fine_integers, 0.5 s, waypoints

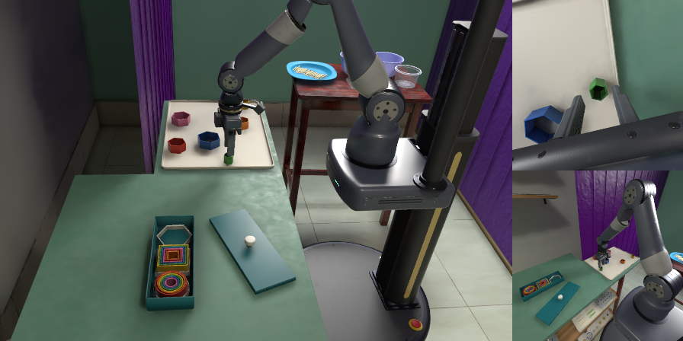R 472 -71 58, 0 0 -100, -9 100 0, 41. Base. Camera 581 1075 754, -14 -82 -56, -99 13 6
47207,-7114,5835,-1352,31376,-10,4051,0,0,0

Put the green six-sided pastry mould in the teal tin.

47352,-7042,3167,-1474,31405,-56,4052,5,-21,0
